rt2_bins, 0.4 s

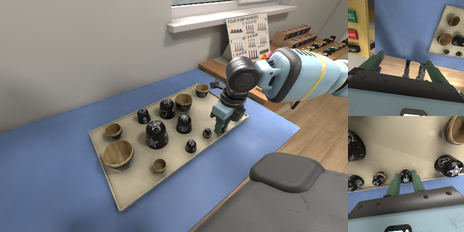R 425 -364 18, 0 0 -100, 8 -100 0, 30. L 445 221 325, 0 0 -100, 0 -100 0, 110. Base. Head -34 45. Camera 255 -45 397, 59 -39 -71, -56 -83 0

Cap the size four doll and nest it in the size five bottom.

0 129 132 153 128 128 128 213 128 128 128 128 128 128 0 128 128 128 128 128
